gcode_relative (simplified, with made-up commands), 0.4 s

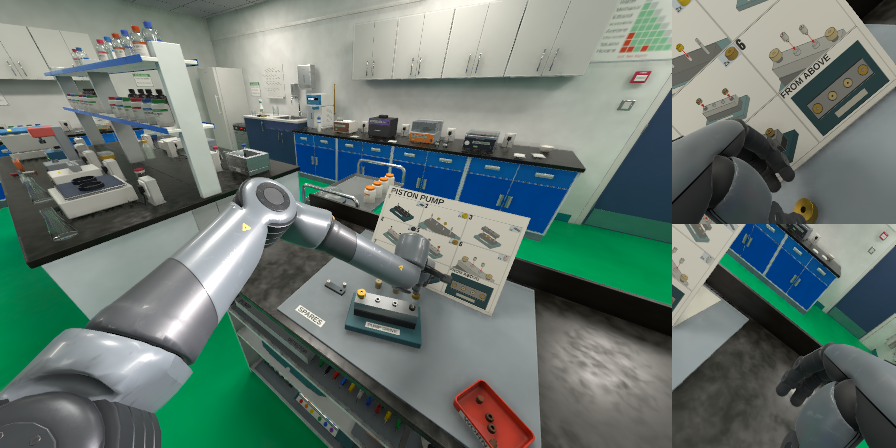R 489 -414 222, 0 1 -100, 97 -22 0, 56, tips 17 11 124, 27 83 125, 6 83 124, -16 83 121. L 686 -2 63, 0 0 -100, -96 27 0, 31, tips 16 -23 124, 26 -71 125, 6 -71 125, -13 -40 67. Base. Camera 133 37 584, 78 34 -52, 40 -92 0

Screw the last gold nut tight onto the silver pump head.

T1 G91 G1 X0.0 Y0.0 Z0.0 A0.0 B0.0 C0.0 S55.7
T2 G91 G1 X0.8 Y0.2 Z-4.4 A0.0 B-0.1 C-3.2 S31.2
